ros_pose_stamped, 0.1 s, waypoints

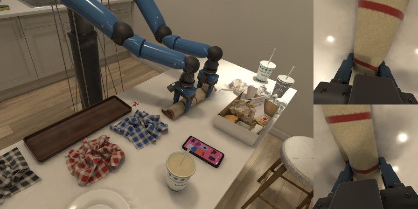R 653 37 947, -1 0 -100, 100 -6 -1, 60. L 661 230 944, 0 0 -100, -100 6 0, 52. Base. Camera 1044 -642 1560, -49 61 -63, 73 68 9
right_pose: {position: {x: 0.6534, y: 0.0373, z: 0.9474}, orientation: {x: -0.726, y: -0.687, z: 0.005, w: 0.006}}
right_gripper: {position: 0.0598}
left_pose: {position: {x: 0.6608, y: 0.2298, z: 0.9443}, orientation: {x: -0.686, y: 0.728, z: 0.000, w: 0.000}}
left_gripper: {position: 0.0524}
base: {forward: 0.0000, left: 0.0000, turn_left: 0.000}

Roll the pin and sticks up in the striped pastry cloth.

right_pose: {position: {x: 0.6535, y: 0.0373, z: 0.9437}, orientation: {x: -0.728, y: -0.686, z: 0.001, w: 0.001}}
right_gripper: {position: 0.0596}
left_pose: {position: {x: 0.6597, y: 0.2299, z: 0.9418}, orientation: {x: -0.681, y: 0.732, z: -0.001, w: 0.000}}
left_gripper: {position: 0.0427}
base: {forward: -0.0001, left: -0.0001, turn_left: 0.000}
